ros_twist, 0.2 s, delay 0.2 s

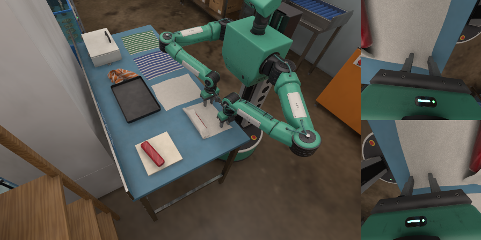R 360 49 13, 0 0 -100, 100 1 0, 39. L 365 236 13, 0 0 -100, -100 0 0, 39. Base. Camera 909 715 967, -27 -53 -80, -88 47 -1

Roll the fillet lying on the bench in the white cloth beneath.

right_twist: {linear: {x: 0.010, y: 0.000, z: 0.000}, angular: {x: 0.00, y: 0.00, z: 0.00}}
right_gripper: {position: 0.030}
left_twist: {linear: {x: 0.010, y: 0.005, z: 0.000}, angular: {x: 0.00, y: 0.00, z: 0.00}}
left_gripper: {position: 0.030}
cmd_vel: {linear: {x: 0.000, y: 0.000}, angular: {z: 0.00}}
